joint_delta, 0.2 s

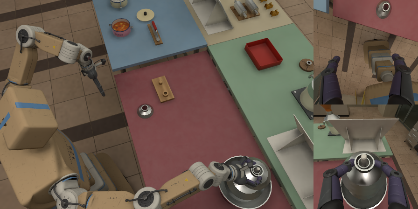R joints 116 44 -121 46 -41 -5 -149, 675 -604 1083, 76 -35 -55, -43 -90 -1, 41, tips 0 -33 146, 0 25 146. L joints 138 20 -107 99 -84 41 -107, 374 186 1073, 2 0 -100, -3 -100 0, 126, tips 0 75 146, 0 -74 147. Torso joints 446. Base. Camera 207 -609 2153, 27 41 -87, 80 -60 -3

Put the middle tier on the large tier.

R494504501509504494503485t500525492i500466486 B500500500
